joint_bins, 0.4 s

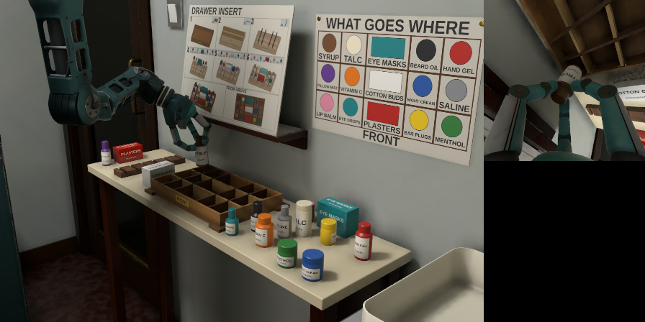R joints -45 -3 103 -57 -79 -77, 438 177 948, 50 12 -86, -62 74 -26, 27, tips 0 -21 152, 18 10 151, -20 11 152. Torso joints 826. Base. Camera -54 -1131 1335, 41 86 -31, 90 -44 -1

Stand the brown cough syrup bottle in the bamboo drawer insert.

131 136 94 125 140 142 20 128 128 128 128 128 128 128 127 128 128 128 128 128
